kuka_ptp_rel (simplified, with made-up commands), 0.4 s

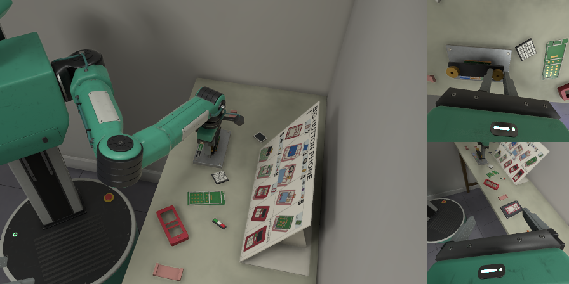R joints 68 28 -39 94 -74 89 -64, 593 -58 297, -12 79 -61, 83 42 37, 110. L joints 99 -7 104 129 91 75 -77, 298 535 62, -1 0 -100, 71 -71 -1, 25. Torso joints 554. Base. Camera 1100 133 1126, -58 30 -76, 46 89 0

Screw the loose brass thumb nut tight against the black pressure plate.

L: PTP_REL {A1 -0.07, A2 0.07, A3 -0.06, A4 -0.13, A5 0.01, A6 0.07, A7 -2.99}
L: GRIP(16.2)
